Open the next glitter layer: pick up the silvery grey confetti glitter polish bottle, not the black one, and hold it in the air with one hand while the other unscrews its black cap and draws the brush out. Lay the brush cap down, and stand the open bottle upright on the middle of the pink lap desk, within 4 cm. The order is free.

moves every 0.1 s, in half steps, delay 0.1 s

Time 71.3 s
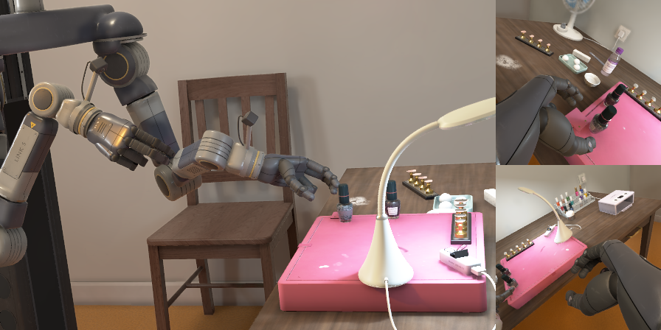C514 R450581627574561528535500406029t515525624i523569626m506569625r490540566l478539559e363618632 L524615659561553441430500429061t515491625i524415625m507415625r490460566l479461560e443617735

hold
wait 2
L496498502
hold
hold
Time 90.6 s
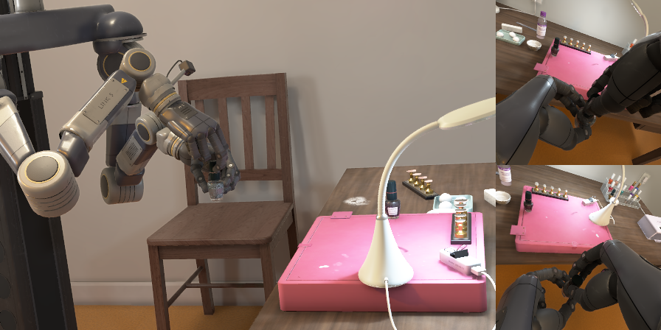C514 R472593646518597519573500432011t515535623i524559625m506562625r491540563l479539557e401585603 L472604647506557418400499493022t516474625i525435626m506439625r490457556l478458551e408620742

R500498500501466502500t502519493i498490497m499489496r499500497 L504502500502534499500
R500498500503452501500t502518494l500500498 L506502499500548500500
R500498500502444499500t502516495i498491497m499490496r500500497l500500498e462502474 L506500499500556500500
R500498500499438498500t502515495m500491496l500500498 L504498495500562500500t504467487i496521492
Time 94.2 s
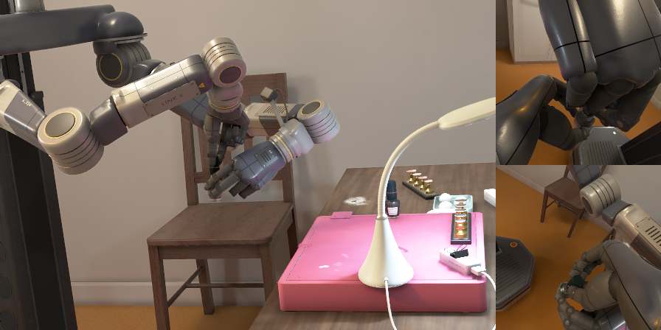C514 R472590646474597505519500598011t515535624i524559625m506562625r490543556l478541551e413567604 L473604645427557537545500590022t512474624i525436626m505439626r490457556l478458551e479584710

hold
R498488501
R498476501 Lt506466487i496520493
R498464501
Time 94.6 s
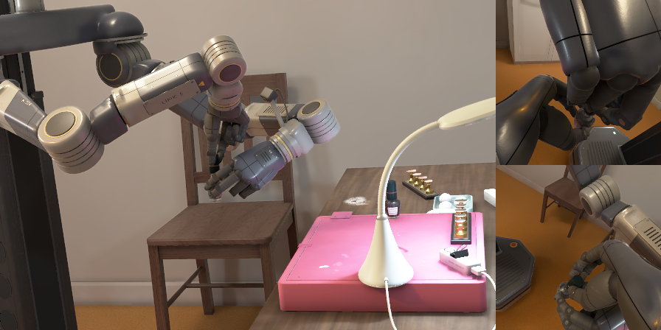C514 R472588646474597505519500598011t515535624i524559625m506562625r490543556l478541551e413567604 L473604645427557537545500590022t512474624i525436626m505439626r490457556l478458551e479584710

R498458501
R496458502
R496458497t503519493
R500462478499500489500e493468481
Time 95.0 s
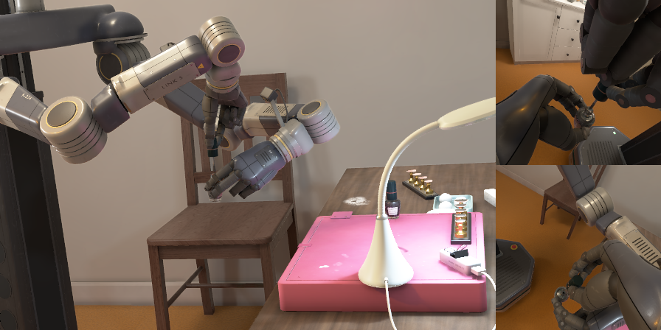C514 R472580646475597505519500598011t515535624i524559625m506562625r490543556l478541551e415562604 L473604645427557537545500590022t513474624i523435626m505439626r490457556l478458551e479584710

R502470456498500479500e477468464 L498498501500498500500
R511492429494498462500e460492457 L509498500500488500500
R521516413493496450500e451516457 L523498497502476499500
R533532414492496445500 L538496496502460499500
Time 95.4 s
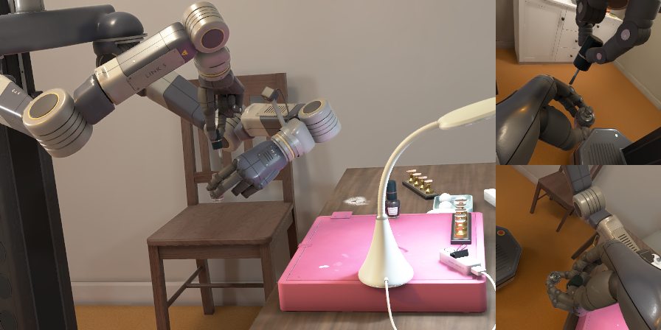C514 R475576634496600502518499598011t515534624i524559625m506562625r490543556l478541551e410558598 L474604644424557532539499592022t513474624i523435626m505439626r490457556l478458551e479585711

R543544422492498448500 L548496493501448497500
R552556435492498453500 L555496494501442497500e498528557
R558564446493496456500 L557494493500440500500e493528557
R560566450493498459500 L555494494500440500500
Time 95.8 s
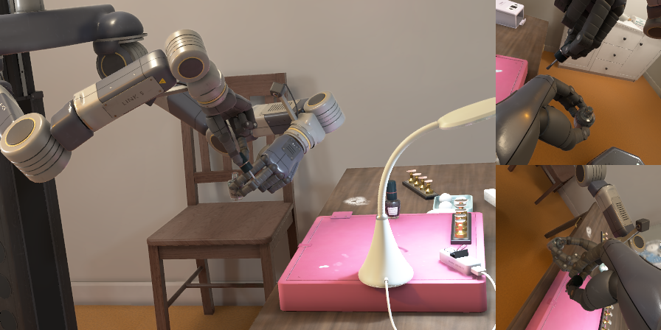C514 R487587617533594497515498599011t515534624i524559625m506562625r490543556l478541551e401567592 L485603642418558501500498600022t513474624i523435626m505439626r490457556l478458551e479590721

R560566450493498459500 L555494492501438497500
R560568450493498456500 L554494491501438497500
R560570450493498456500 L554494491502440499500
R560568451493496459500 L554498488502440499500
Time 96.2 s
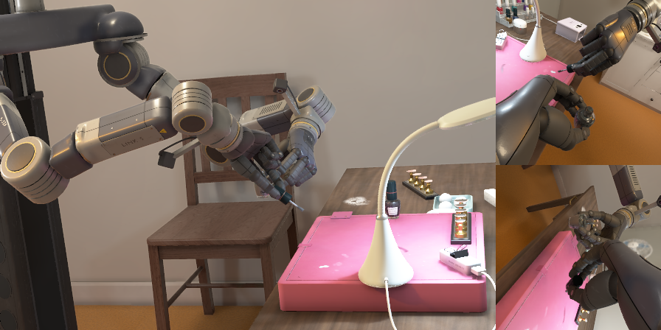C514 R502601606561579494513498599011t515534624i524559625m506562625r490543556l478541551e398577595 L498602638427559465455498589022t513474624i523435627m505439626r490457556l478458551e474597732

R558564455493496461500 L554500482501438497500
R544558467495498469500 L553506475501438497500
R528550479496500479500t503520493i498489496m500489495 L553510468502440499500
R515540490498500487500 L556512460502440499500
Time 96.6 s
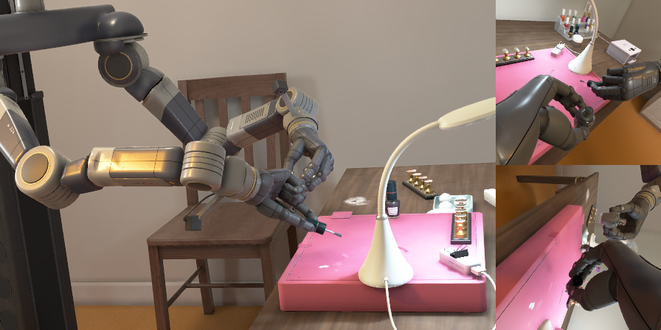C514 R514614596578562492511499599011t515534624i524559625m506562625r490543556l478541551e402582601 L512603633451560437420497560022t513474624i523435627m505439626r490457556l478458551e468603735

R506534495499500494500 L557516453501438497500
R502532499498500496500 L558518450503438496500
R498526501 L557520449504438498500e502490443
R496514502t502519493i497490496m499490495 L557520449502440499500
